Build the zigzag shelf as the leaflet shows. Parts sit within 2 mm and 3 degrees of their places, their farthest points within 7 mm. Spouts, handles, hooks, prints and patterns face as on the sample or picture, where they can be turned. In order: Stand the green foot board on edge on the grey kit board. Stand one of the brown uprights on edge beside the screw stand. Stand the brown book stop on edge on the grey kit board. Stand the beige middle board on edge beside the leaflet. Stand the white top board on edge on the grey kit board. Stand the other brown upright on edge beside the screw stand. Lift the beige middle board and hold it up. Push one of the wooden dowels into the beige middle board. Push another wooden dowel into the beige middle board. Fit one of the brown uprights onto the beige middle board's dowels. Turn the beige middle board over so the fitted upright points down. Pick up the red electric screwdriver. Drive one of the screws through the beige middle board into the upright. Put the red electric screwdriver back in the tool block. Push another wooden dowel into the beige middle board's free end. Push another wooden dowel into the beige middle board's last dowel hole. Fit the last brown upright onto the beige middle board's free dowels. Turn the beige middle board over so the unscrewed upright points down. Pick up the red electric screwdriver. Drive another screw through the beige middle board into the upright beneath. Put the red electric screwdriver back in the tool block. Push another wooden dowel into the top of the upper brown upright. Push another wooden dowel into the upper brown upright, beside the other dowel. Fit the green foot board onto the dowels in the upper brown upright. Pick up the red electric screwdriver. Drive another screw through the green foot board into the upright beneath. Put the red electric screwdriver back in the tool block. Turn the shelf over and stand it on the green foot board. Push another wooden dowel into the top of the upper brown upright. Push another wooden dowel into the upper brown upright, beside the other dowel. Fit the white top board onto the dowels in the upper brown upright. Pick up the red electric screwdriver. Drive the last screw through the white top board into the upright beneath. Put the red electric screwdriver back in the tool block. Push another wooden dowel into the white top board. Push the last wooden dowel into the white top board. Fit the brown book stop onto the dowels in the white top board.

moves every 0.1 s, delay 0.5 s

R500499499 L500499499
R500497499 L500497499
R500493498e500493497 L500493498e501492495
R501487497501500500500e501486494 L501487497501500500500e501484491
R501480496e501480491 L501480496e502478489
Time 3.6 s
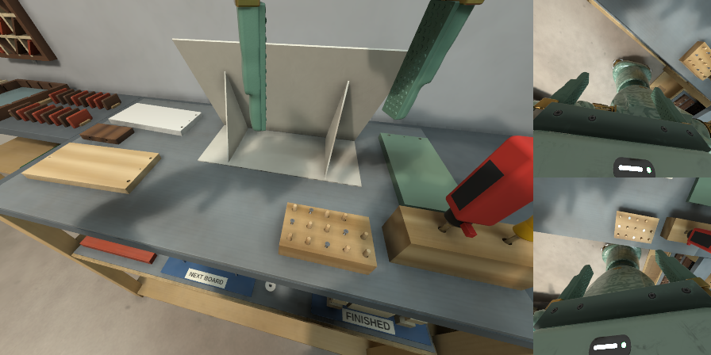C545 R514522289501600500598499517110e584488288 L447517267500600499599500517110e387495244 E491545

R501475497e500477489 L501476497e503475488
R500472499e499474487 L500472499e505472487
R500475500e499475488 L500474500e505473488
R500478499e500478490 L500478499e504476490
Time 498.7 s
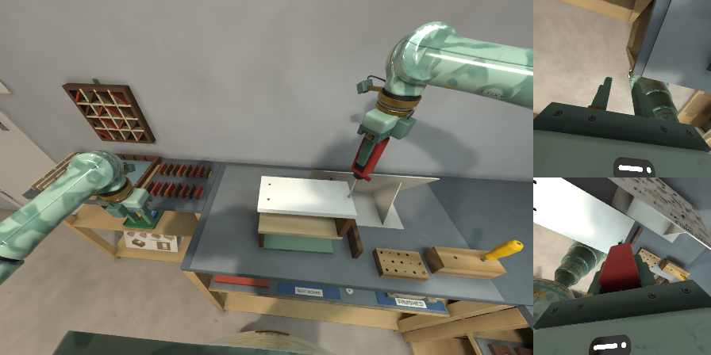C546 R562577341500600501581500559042e612524286 L408629326500600500600500493036e381583260 E505546

hold
R501499499
R506501497501501500500
R514504496500503500500
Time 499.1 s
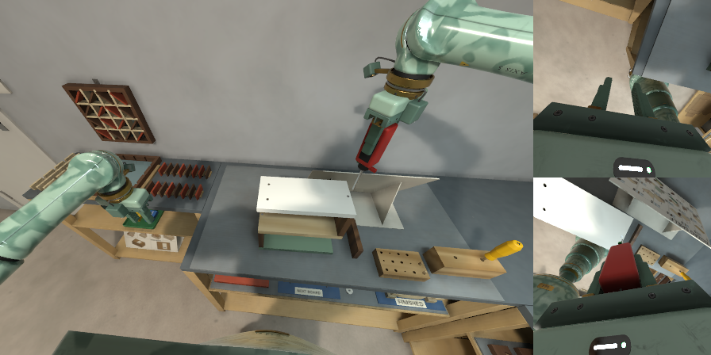C546 R562570341500600501581500559042e611520286 L408629326500600500600500493036e381583260 E505546

R527509493500505500500
R537514490500508500500
R545517487500510501500
R550518486500510501500
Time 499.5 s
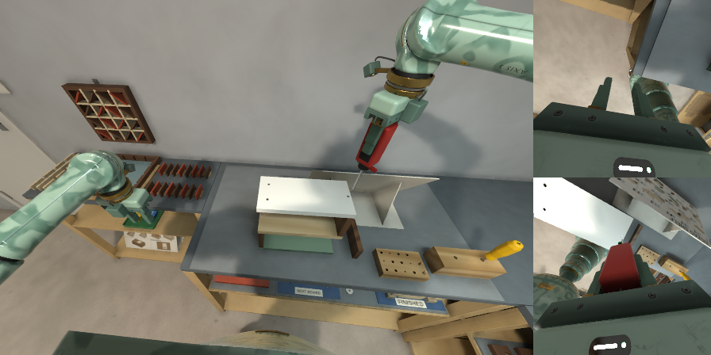C546 R562570341500600501581500559042e611520285 L408629326500600500600500493036e381583260 E505546

R552519485499510500500
R552520485499511500500
R551520486500511500500
R551519486500511500500
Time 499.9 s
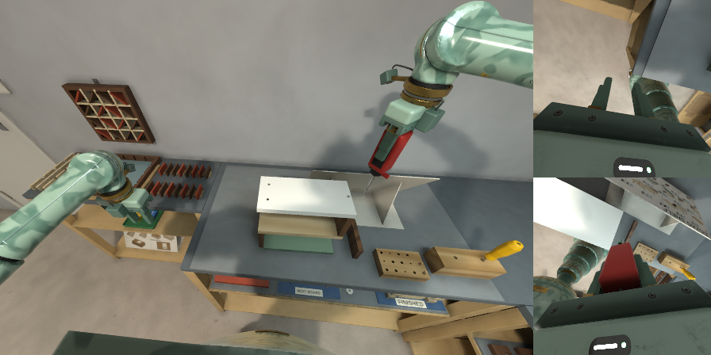C546 R577576337500600501587500549042e621525278 L408629326500600500600500493036e381583260 E505546

R551519486500511499500
R552519486500511500500
R551519487500510500500
R552519487500510500500
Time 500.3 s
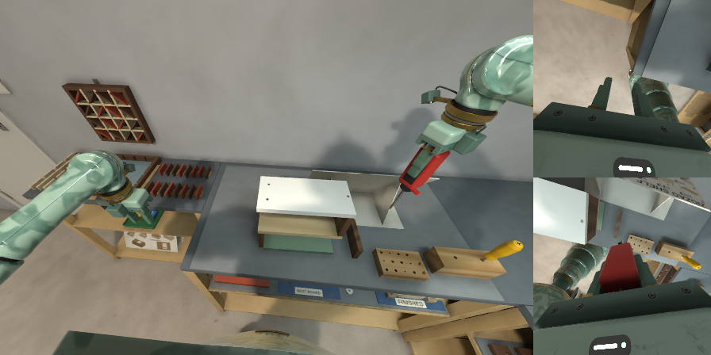C546 R600585332499600501594501535042e631531265 L408629326500600500600500493036e381583260 E505546

R552519486500511500500
R551519486500511500500
R551518487500511499500
R550519487500510499500
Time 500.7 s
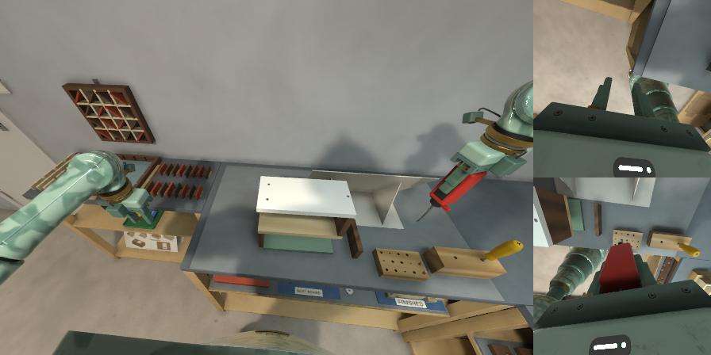C546 R619592327499600500598501522042e636536254 L408629326500600500600500493036e381583260 E505546

R544523489500509500500
R537529491500508500500
R525533494500506499500
R514534497500503499500
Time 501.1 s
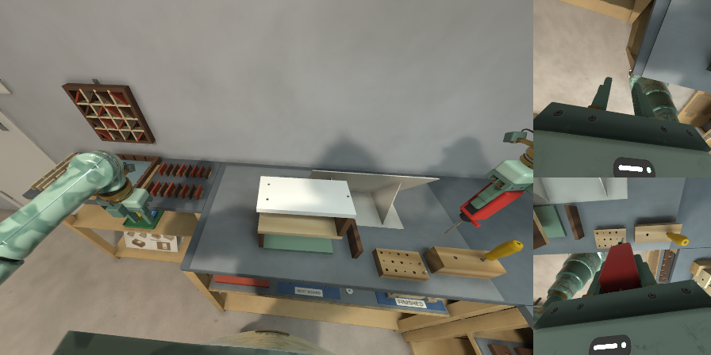C546 R642601322499600500600501506042e638540248 L408629326500600500600500493036e381583260 E505546

R505528500
R500519501
R498509501
hold
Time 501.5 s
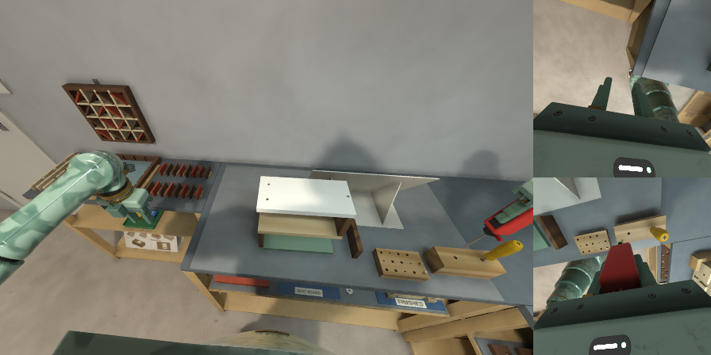C546 R660612317499600500600501493042e637544250 L408629326500600500600500493036e381583260 E505546

hold
hold
hold
hold
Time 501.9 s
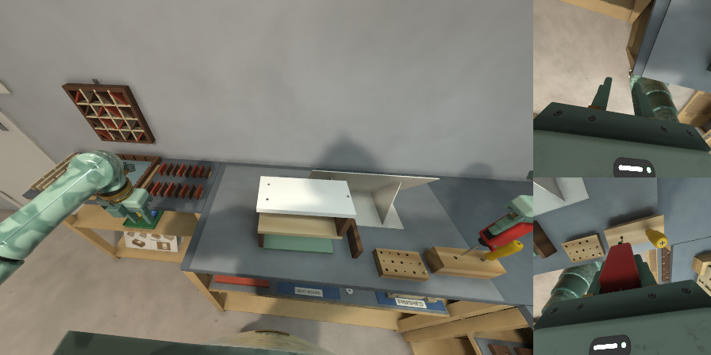C546 R662624316500600499600500492042e636547252 L408629326500600500600500493036e381583260 E505546

hold
R499502499501500500500
R498506499
R499508499501501499500
R499508499e500498501
R499507499
R500504500
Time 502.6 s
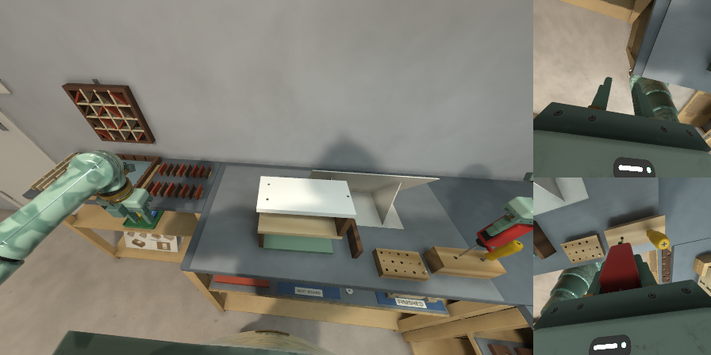C546 R662624317500600500600500492042e637547252 L408629326500600500600500493036e381583260 E505546

R500502500
hold
hold
hold
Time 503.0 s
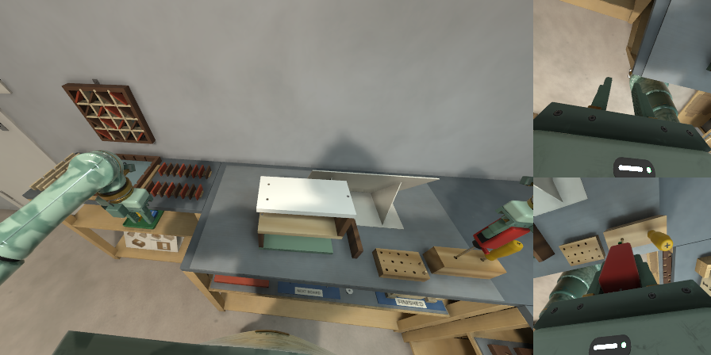C546 R662628316500600501600500491042e636547252 L408629326500600500600500493036e381583260 E505546

R500505499
R500513499
R500521500
R500523501
